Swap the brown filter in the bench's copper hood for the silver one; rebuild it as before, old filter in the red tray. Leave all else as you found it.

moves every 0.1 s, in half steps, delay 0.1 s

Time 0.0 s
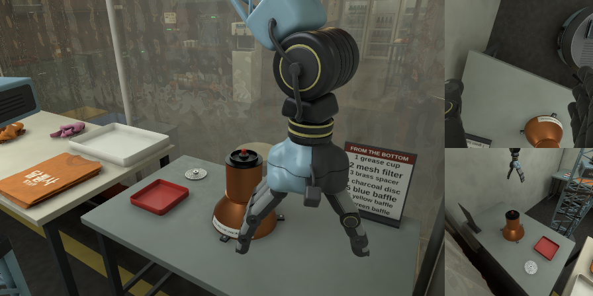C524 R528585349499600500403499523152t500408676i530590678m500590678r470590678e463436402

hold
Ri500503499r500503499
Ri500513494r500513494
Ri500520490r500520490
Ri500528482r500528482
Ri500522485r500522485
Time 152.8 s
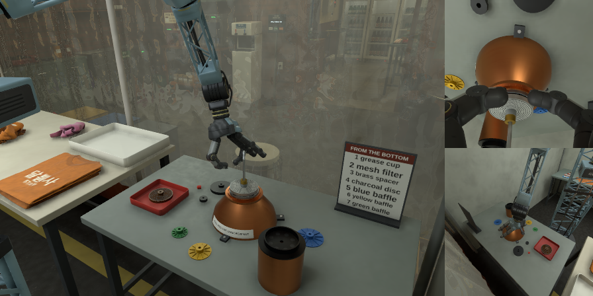C524 R503632499515595474586500551024t500474657i530622659m500521659r470624658e458467467

R469564586528500515500i500503497
R470562580527500514500i500503497
R471556574525500513500i500503497
R481548554520500510500i500503497
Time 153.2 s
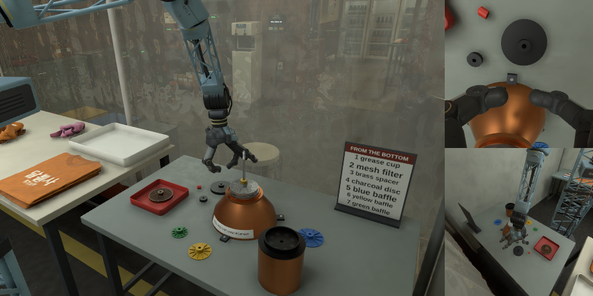C524 R497644516505599491586500551026t500474658i530620661m500523660r470625657e464480464

R490540531i500503497
R495528511505500503500
Ri500503497
Ri500504497
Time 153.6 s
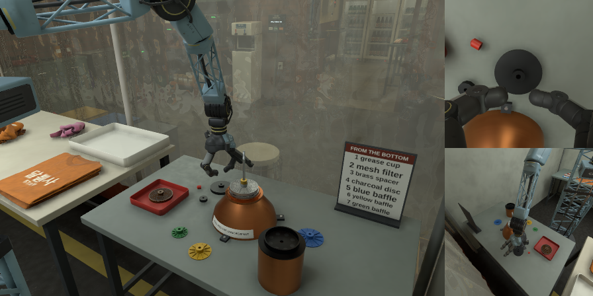C524 R494653524500600499586500551026t500474658i530617663m500523660r470625657e467489463

hold
hold
R500510500i500505496
R502520501i500505496
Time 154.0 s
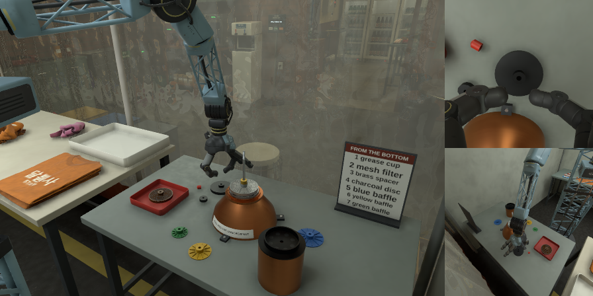C524 R494653524500600500586500551026t500474658i530620662m500523660r470625657e467489462

R502540501i500504496e503540502
R502552501e503550502
R498558499i500503497
R500548500
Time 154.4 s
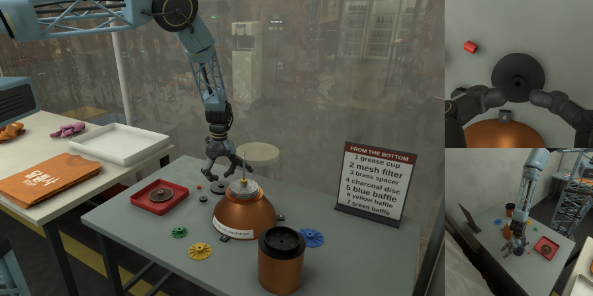C524 R494660524500600500586501551026t500474658i530622660m500523660r470625657e468496463

R500532500
R498522499
hold
hold
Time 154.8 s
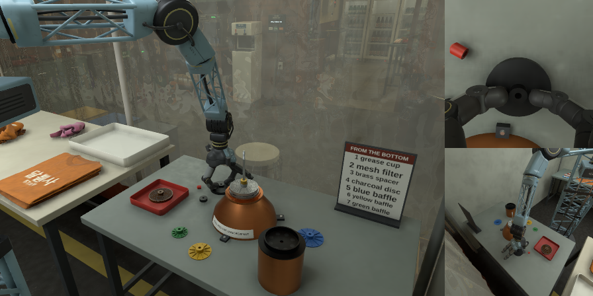C524 R494667524500600500586501551026t500474658i530622659m500523660r470625657e467503464

Rt500501500i500502498m500499500
Rt500505500m500496500
hold
Rm500496500
Rt500498500m500499500
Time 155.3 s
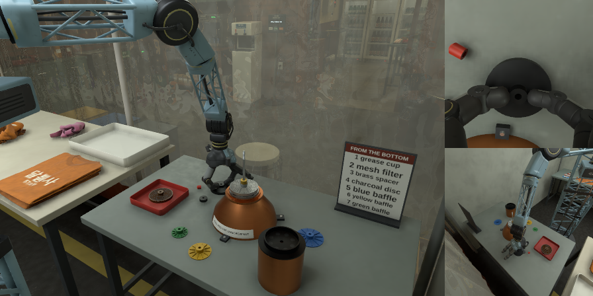C524 R494668524500600500586500551020t500477658i530622660m500521660r470625657e467503464

Rt500503498i500501499m500492496r500497503
Rt500509495i500498502m500483491r500493506
R500502500t500515492i500494505m500477486r500493506
Rt500514493i500492506m500479488r500492506
Rt500515493i500492506m500478488r500492506
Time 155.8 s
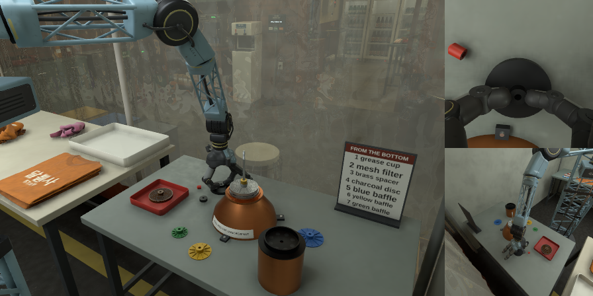C524 R494668524500600500586500551016t500478656i530619662m500518658r470620661e467503464

Ri500493505r500492506
Ri500493504r500492505
Ri500494504m500477487r500492505
Ri500495503r500492505
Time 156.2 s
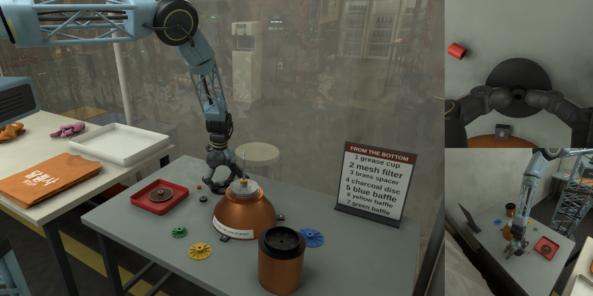C524 R494668524500600500586500551015t500479657i530609669m500518659r470611668e467503464

R500498500i500494503r500492505
R500492500i500496502r500492505
R500486500i500496502
R500482500i500495502r500496502
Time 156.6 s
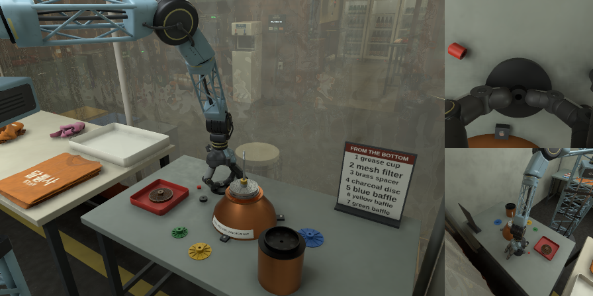C524 R494667524500600500586500551015t500479657i530602673m500518659r470602673e467503464

R500480500
R499480502
R499470497i500496502r500499500
R502454492
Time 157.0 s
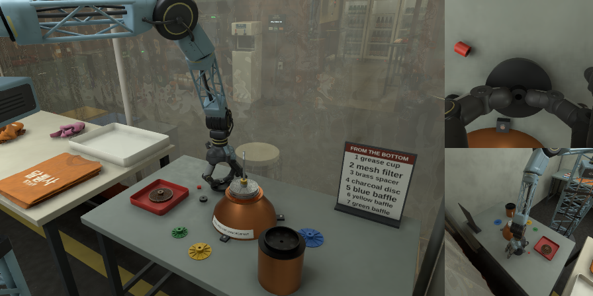C524 R494664524500600500586500551015t500479657i530597675m500518659r470598675e467499464

R511432478r500498501e509438473
R515416460e513420456
R521402447e513406445
R523398444e510408441
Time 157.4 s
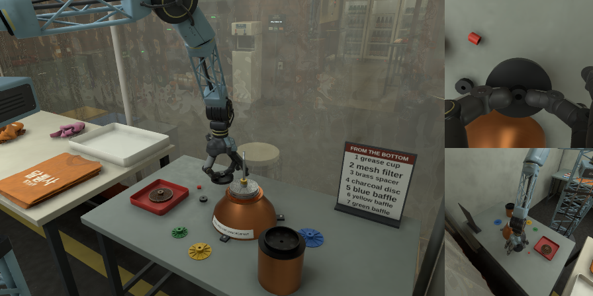C524 R496652520500600500586500551015t500479657i530594677m500518659r470596676e468488459

R523398444e506408436
R523398444e503412434
R523396444e499414432
R523398444e496420430
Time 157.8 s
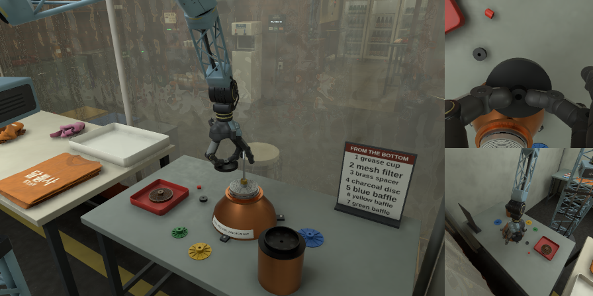C524 R500632509500600500586499551015t500479657i530594677m500518659r470596676e469469448

R524398442e493422430
R523398444e489424430
R523398444e484426430
R521400443e482432430
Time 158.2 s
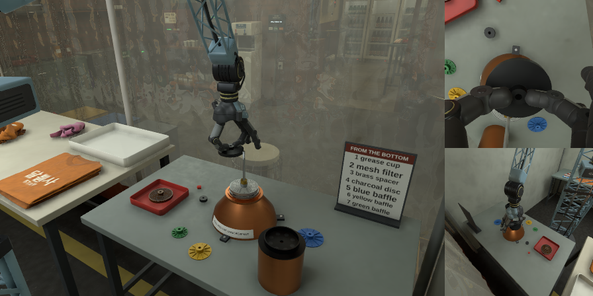C524 R505609496500600500586500551015t500479657i530594677m500518659r470595676e467449431

R523414439e483442431
R527440432e490460435
R528476428e499484443
R531508430e509504451
